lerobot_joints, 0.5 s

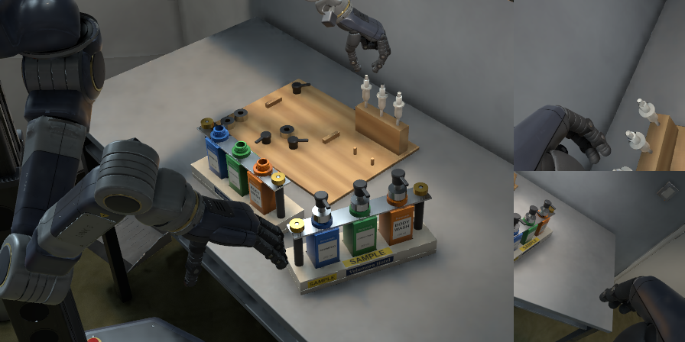R joints 107 57 -40 99 81 -108 -35, 271 -521 384, 0 0 -100, 98 20 0, 96, tips 15 -12 123, 21 106 124, 4 106 125, -13 107 122, -28 104 102. L joints 31 63 -72 54 52 -51 11, 685 202 192, 0 0 -100, -98 21 0, 24, tips 15 -27 124, 24 -66 126, 6 -66 125, -10 -41 66, -21 -39 60. Torso joints 703. Base. Camera 212 -1287 1160, 10 77 -63, 98 -19 -7
{"right_j1.pos": 106.6, "right_j2.pos": 57.2, "right_j3.pos": -40.0, "right_j4.pos": 98.7, "right_j5.pos": 81.1, "right_j6.pos": -108.5, "right_j7.pos": -35.1, "right_grip.pos": 100, "right_thumb_x.pos": 14.9, "right_thumb_y.pos": -12.1, "right_thumb_z.pos": 123.1, "right_index_x.pos": 21.1, "right_index_y.pos": 105.7, "right_index_z.pos": 124.2, "right_middle_x.pos": 4.0, "right_middle_y.pos": 106.3, "right_middle_z.pos": 125.3, "right_ring_x.pos": -12.5, "right_ring_y.pos": 106.7, "right_ring_z.pos": 121.6, "right_little_x.pos": -28.1, "right_little_y.pos": 104.4, "right_little_z.pos": 102.2, "left_j1.pos": 30.5, "left_j2.pos": 63.1, "left_j3.pos": -72.2, "left_j4.pos": 54.3, "left_j5.pos": 51.7, "left_j6.pos": -50.9, "left_j7.pos": 10.8, "left_grip.pos": 25, "left_thumb_x.pos": 15.0, "left_thumb_y.pos": -27.5, "left_thumb_z.pos": 124.2, "left_index_x.pos": 23.7, "left_index_y.pos": -66.2, "left_index_z.pos": 125.6, "left_middle_x.pos": 6.3, "left_middle_y.pos": -66.4, "left_middle_z.pos": 125.3, "left_ring_x.pos": -10.3, "left_ring_y.pos": -40.5, "left_ring_z.pos": 66.3, "left_little_x.pos": -21.1, "left_little_y.pos": -39.2, "left_little_z.pos": 59.6, "t1.pos": 703.0, "forward.pos": 0.0, "left.pos": 0.0, "turn_left.pos": 0.0}

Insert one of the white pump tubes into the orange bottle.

{"right_j1.pos": 106.5, "right_j2.pos": 57.2, "right_j3.pos": -40.0, "right_j4.pos": 98.7, "right_j5.pos": 81.0, "right_j6.pos": -108.4, "right_j7.pos": -35.1, "right_grip.pos": 100, "right_thumb_x.pos": 14.9, "right_thumb_y.pos": -12.0, "right_thumb_z.pos": 123.1, "right_index_x.pos": 21.1, "right_index_y.pos": 105.6, "right_index_z.pos": 124.3, "right_middle_x.pos": 3.9, "right_middle_y.pos": 106.3, "right_middle_z.pos": 125.3, "right_ring_x.pos": -12.6, "right_ring_y.pos": 106.7, "right_ring_z.pos": 121.6, "right_little_x.pos": -28.2, "right_little_y.pos": 104.3, "right_little_z.pos": 102.2, "left_j1.pos": 30.0, "left_j2.pos": 61.8, "left_j3.pos": -72.2, "left_j4.pos": 52.9, "left_j5.pos": 51.3, "left_j6.pos": -49.3, "left_j7.pos": 10.1, "left_grip.pos": 25, "left_thumb_x.pos": 14.8, "left_thumb_y.pos": -27.8, "left_thumb_z.pos": 124.4, "left_index_x.pos": 23.9, "left_index_y.pos": -65.8, "left_index_z.pos": 125.7, "left_middle_x.pos": 6.3, "left_middle_y.pos": -65.8, "left_middle_z.pos": 125.5, "left_ring_x.pos": -10.4, "left_ring_y.pos": -40.6, "left_ring_z.pos": 66.6, "left_little_x.pos": -21.5, "left_little_y.pos": -39.5, "left_little_z.pos": 59.6, "t1.pos": 702.9, "forward.pos": -0.1, "left.pos": 0.0, "turn_left.pos": 0.0}
